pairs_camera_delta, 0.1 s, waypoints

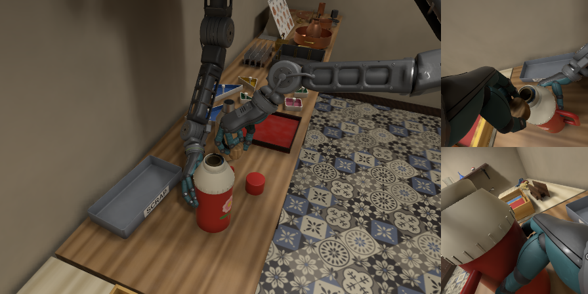R -37 140 929, 62 77 -17, -70 43 -57, 96, tips 15 -14 122, 21 103 125, 5 101 126, -12 97 122. L 36 1 790, -2 78 62, 98 -9 15, 33, tips 16 -19 125, 24 -68 125, 6 -67 125, -10 -43 56. Base. Camera 802, 3 -78 -63

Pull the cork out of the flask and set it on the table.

R: position x=-1 y=+1 z=+0 rotation rx=+0.1 ry=-0.1 rz=+0.4 grip=-9 thumb thumb_x=-3 thumb_y=+47 thumb_z=+1 index index_x=-1 index_y=-29 index_z=+4 middle middle_x=-1 middle_y=-23 middle_z=+0 ring ring_x=+0 ring_y=-8 ring_z=+0 | L: position x=+18 y=+12 z=+5 rotation rx=-0.3 ry=+20.3 rz=+16.4 grip=-15 thumb thumb_x=+2 thumb_y=-25 thumb_z=-6 index index_x=-2 index_y=+15 index_z=-5 middle middle_x=+0 middle_y=+11 middle_z=-4 ring ring_x=+0 ring_y=+0 ring_z=+0 | base forward=+0 left=+0 turn_left=+0.0
